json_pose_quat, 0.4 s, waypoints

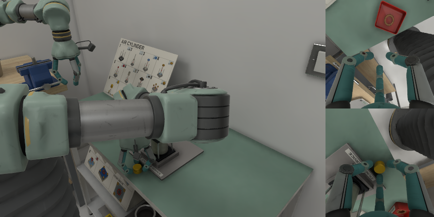R 411 -98 24, -1 0 -100, -44 90 0, 37, tips 0 -27 147, 23 13 146, -23 13 146. L 411 259 219, -1 0 -100, 0 -100 0, 34, tips 0 25 146, 21 -13 147, -22 -13 147. Base. Camera 81 -571 566, 60 63 -50, 71 -70 -3
{"right": {"position": [0.411, -0.098, 0.024], "rotation": [0.004, 0.226, -0.974, 0.002], "gripper": 0.037, "thumb": [0.000, -0.027, 0.147], "index": [0.023, 0.013, 0.146], "middle": [-0.023, 0.013, 0.146]}, "left": {"position": [0.411, 0.259, 0.219], "rotation": [0.002, 1.000, -0.001, -0.003], "gripper": 0.034, "thumb": [0.000, 0.025, 0.146], "index": [0.021, -0.013, 0.147], "middle": [-0.022, -0.013, 0.147]}, "base": [0.000, 0.000, 0.000]}

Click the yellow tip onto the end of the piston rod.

{"right": {"position": [0.411, -0.097, 0.015], "gripper": 0.038, "index": [0.023, 0.014, 0.146]}, "left": {"thumb": [0.000, 0.025, 0.147], "index": [0.022, -0.013, 0.147]}}
